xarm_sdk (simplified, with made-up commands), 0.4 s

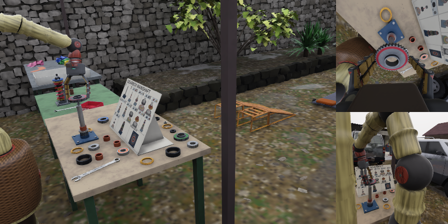R 476 44 253, -15 -26 -95, 87 -48 -1, 104. Base. Camera 319 -1499 670, 38 86 -35, 90 -43 -7
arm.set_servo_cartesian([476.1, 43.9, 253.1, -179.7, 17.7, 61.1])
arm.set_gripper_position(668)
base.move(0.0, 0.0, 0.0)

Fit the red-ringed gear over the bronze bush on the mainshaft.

arm.set_servo_cartesian([475.9, 43.4, 221.5, -179.7, 17.8, 61.1])
arm.set_gripper_position(607)
